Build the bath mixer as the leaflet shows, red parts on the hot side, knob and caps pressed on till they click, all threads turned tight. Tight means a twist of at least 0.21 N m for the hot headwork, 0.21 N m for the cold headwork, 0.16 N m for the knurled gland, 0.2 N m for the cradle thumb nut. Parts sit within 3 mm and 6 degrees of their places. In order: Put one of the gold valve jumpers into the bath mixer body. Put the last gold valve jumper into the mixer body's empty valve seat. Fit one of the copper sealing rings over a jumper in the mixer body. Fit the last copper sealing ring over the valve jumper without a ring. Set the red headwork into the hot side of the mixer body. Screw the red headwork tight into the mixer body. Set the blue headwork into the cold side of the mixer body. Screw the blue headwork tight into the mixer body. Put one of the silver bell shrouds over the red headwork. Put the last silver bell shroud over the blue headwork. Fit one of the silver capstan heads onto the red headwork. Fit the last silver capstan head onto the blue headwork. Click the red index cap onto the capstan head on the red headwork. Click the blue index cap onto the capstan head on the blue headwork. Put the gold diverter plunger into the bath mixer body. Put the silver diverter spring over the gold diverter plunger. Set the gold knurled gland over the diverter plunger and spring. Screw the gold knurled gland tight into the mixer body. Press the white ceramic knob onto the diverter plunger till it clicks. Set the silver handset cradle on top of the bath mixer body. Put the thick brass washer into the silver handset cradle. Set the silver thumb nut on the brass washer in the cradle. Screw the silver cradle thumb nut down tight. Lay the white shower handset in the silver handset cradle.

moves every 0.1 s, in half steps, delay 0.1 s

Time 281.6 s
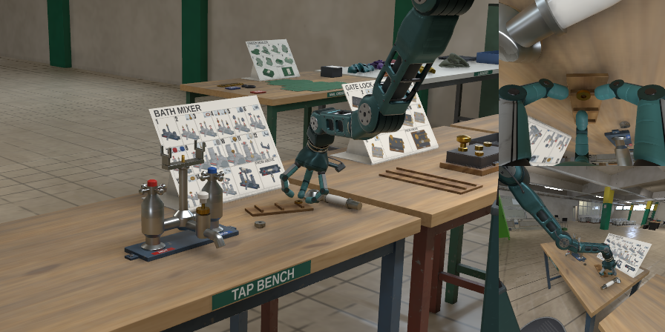C513 R538641753471595489484484403039t500471636i524514636m477514637e578568683

R496498495509500471500t500508496i490494494m510494493
R496496495511500471500t500502500i499499500m501500500
R499496496510500473500t500504499i493496497m507496497
R499498496509500478500t500498503i504502504m496503504
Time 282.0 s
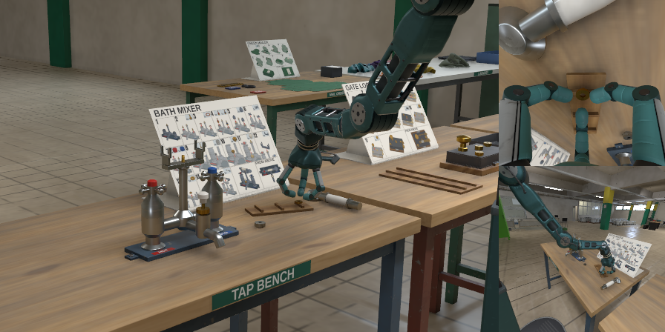C513 R538641753489599496482494402025t500478634i517510633m483510633e573568682

R497498499506500487500i503502502
R499500498502500495500
hold
hold
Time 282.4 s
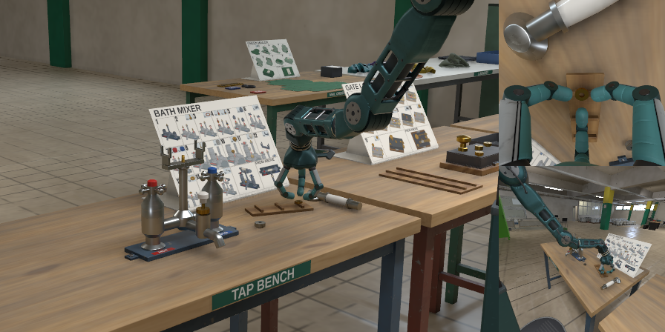C513 R538640752500600500482500402031t500476637i520512636m480512636e570567681

hold
R500514500
R500524500
R498520501
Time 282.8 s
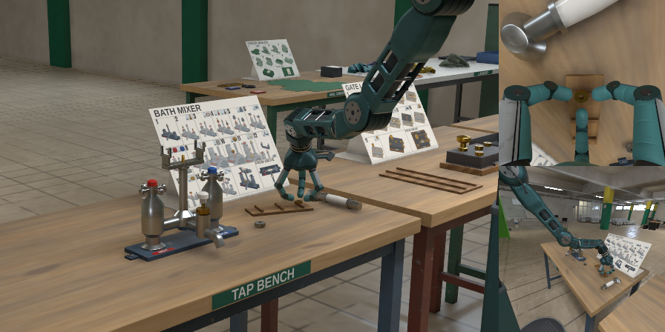C513 R539642752500600500482500402032t500476637i521512636m479512637e570567681

hold
hold
hold
Rt500506500i496498500m505497500
hold
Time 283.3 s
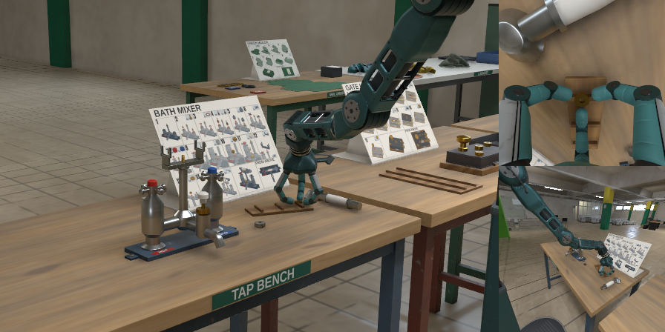C513 R538644752500600500482500402032t500476637i521512636m479512637e570566682

Rt500506500
Rt500504500i496498501m505497500
Rt500503500i496498501m505497500
Rt500498500i496498500
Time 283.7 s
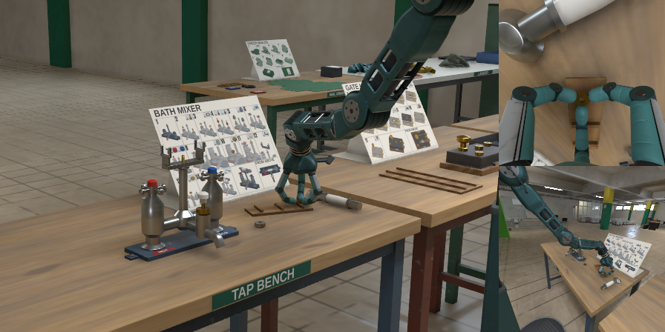C513 R538644752500600500482500402020t500483637i517510637m485509637e570566682

Rt500500499i499499499m501499499
Rt500502498i497498497m503498497
Ri496498497
Rt500503498m504498497
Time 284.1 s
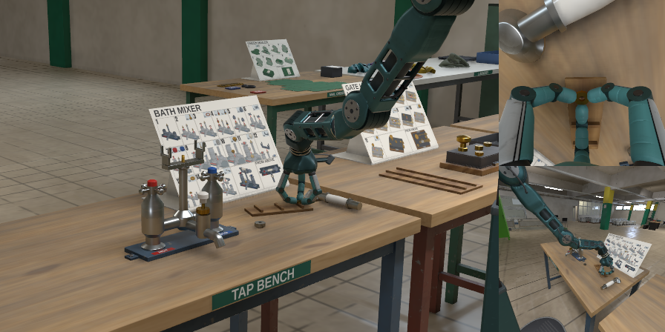C513 R538644752500600500482500402017t500483636i515509636m487507636e570566682

hold
hold
R499472496500502500500t500502499m502499499
R493442492499504498500
R483416481499508498500
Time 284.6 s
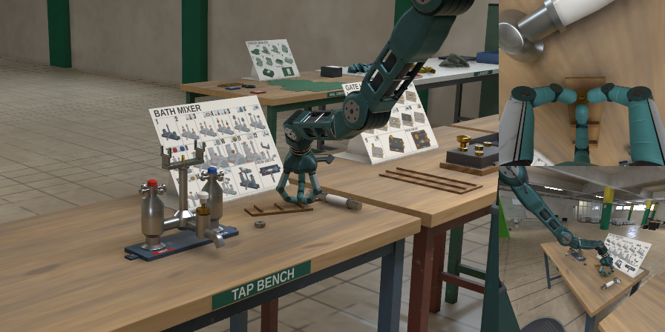C513 R538642752500600500481500402016t500483636i515509636m487507636e570567681

R472404468497510499500t500503499m503499499
R461402456497510499500m503498498
R455406450497508499500t500503498i496498498
R448412444497506499500
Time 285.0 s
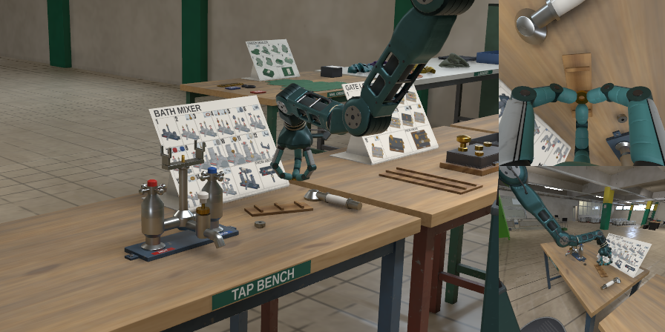C513 R533623746500600500475500403016t500483637i515509636m487507636e569569677

R443418440497504499500
R438422437
R434428434
R431434431499500498500
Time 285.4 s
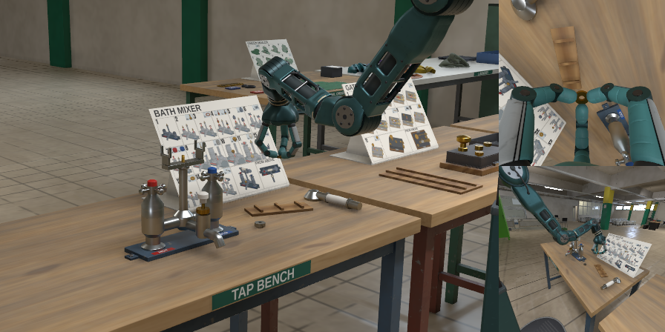C513 R522606734501600499472499404016t500483636i515508636m487507636e562568673

R429438430
R426446428
R424452427
R421458426i497498498
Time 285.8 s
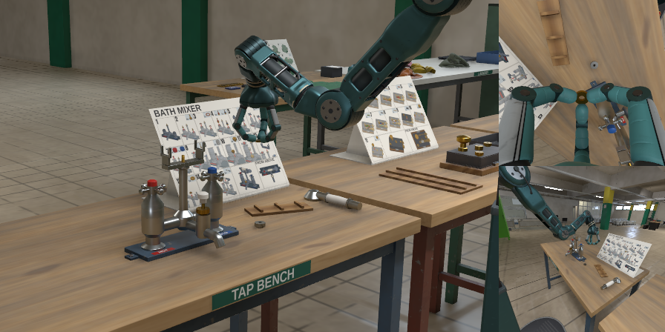C513 R507593719501600500472500404016t500483636i515508636m487507636e551563669

R420462424500498500500m502499499
R418470423i497499498
R417476421501498502500
R417486421501498502500
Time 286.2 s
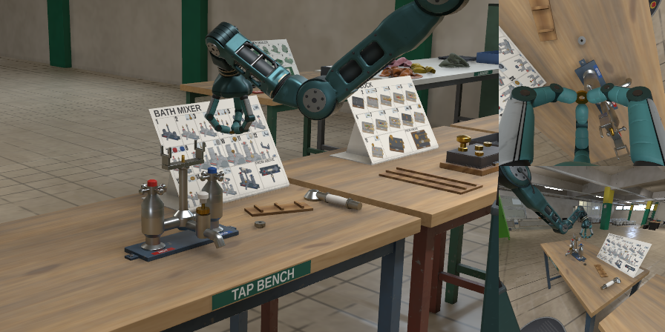C513 R490585703502600500473500404016t500483636i515509636m487507636e540556663

R416496424
R417512425501500502500
R422526428m503499498
R442540442499502503500i496498498m503498498
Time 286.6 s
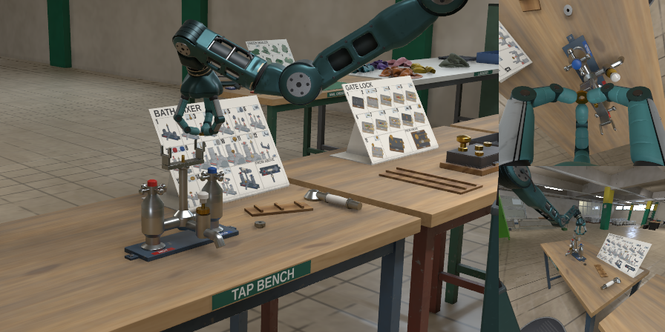C513 R473584687501600501474501404016t500483636i515509636m487507636e529546655

R465544459
R484532480499502503500
hold
Ri496498497
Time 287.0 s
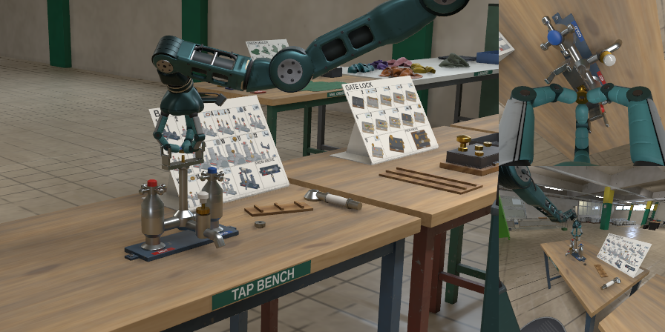C513 R464592677501600500473501404016t500483636i515509637m487507636e524540650

hold
hold
hold
R500502500
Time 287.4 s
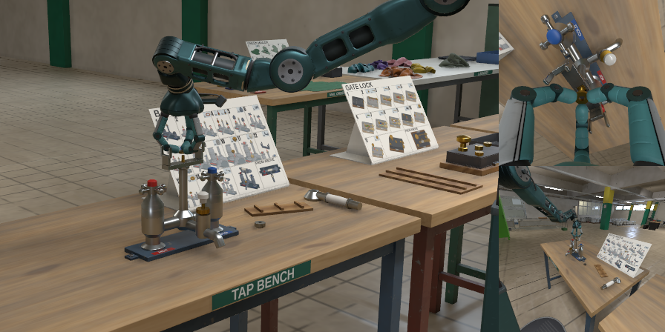C513 R464592677500600500472500404016t500483636i515509636m487507636e524540650

R500504500
R501506502
R500508500
R500510500
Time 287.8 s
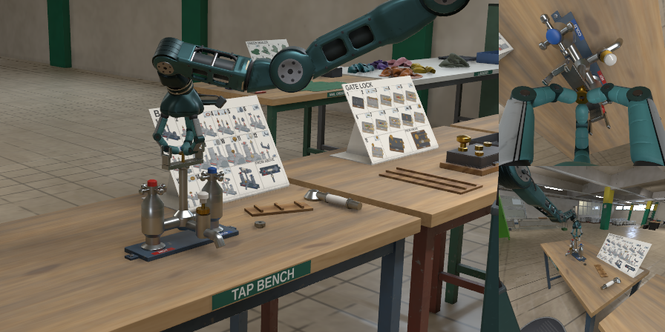C513 R464593677500600500472500404016t500483636i515509636m487507636e524540650

R500508500
R500504500
hold
R500500500
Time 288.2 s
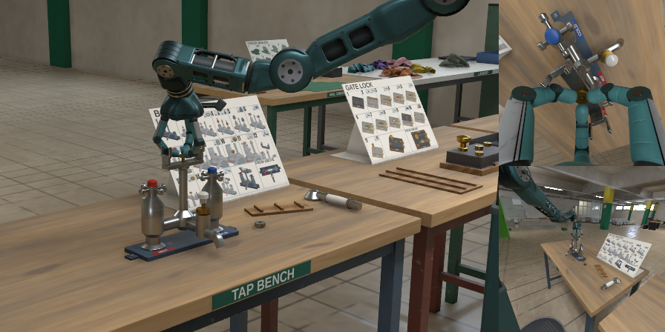C513 R464595677500600500472500404016t500483636i515509636m487507636e524540650

hold
R500502500
R500512500
R500522500
R500518500
hold
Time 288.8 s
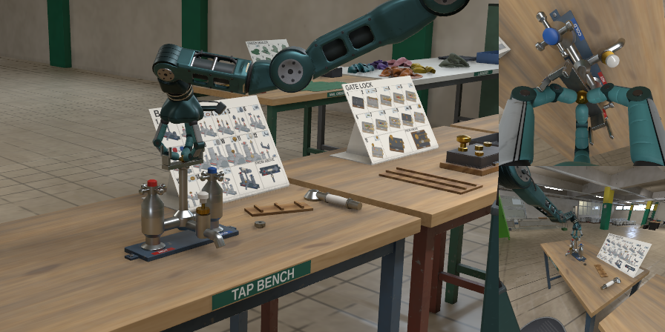C513 R464597677500600500472500404016t500483636i515509636m487507636e524540650

hold
Ri497499499m503499499
R500502500t500501500i499500500m501500500
Rt500499500i501500500m499500500
Rt500498500i501501500m499501500
Rt500497500i502501500m498501500
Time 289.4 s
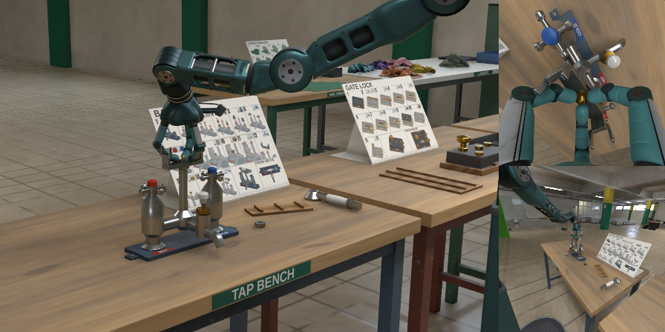C513 R464598677500600500472500404017t500483636i515509636m487507636e524540650

Rt500497500i503502500m497502500
Rt500497500i504502500m496503500
Rt500497500
Ri501501500
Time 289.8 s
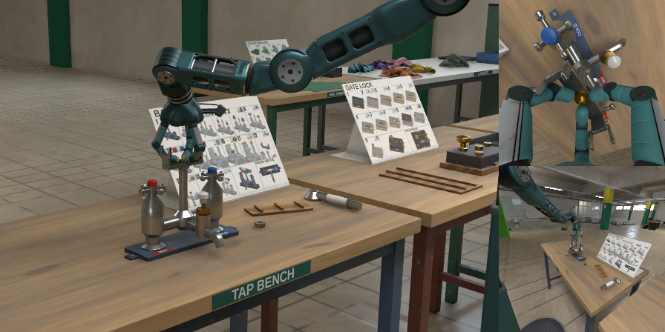C513 R464598677500600500472500404024t500479636i518511636m484509636e524540650

Rt500499500
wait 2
R500494500
R500474500
R500452500
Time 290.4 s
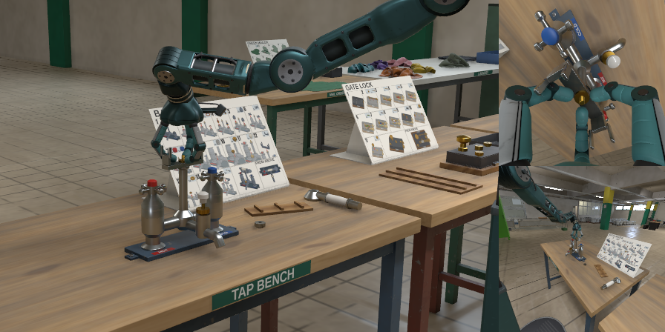C513 R464597677500600500472500404027t500478636i519511636m482510636e524540650

R499442503
R494446508499502498500m499501500
R485464522499504498500
R478482533500506500500
